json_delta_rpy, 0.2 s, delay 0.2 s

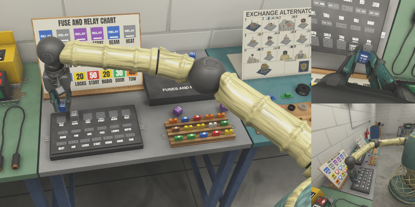R 921 188 906, 0 0 -100, 55 83 0, 27. Base. Camera 109 450 1747, 53 -46 -71, -60 -79 6

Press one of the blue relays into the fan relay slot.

{"arm": {"position": {"x": -1.1, "y": 1.8, "z": -5.8}, "rotation": {"roll": 0.1, "pitch": 0.0, "yaw": 0.5}, "grip": 0.00}}
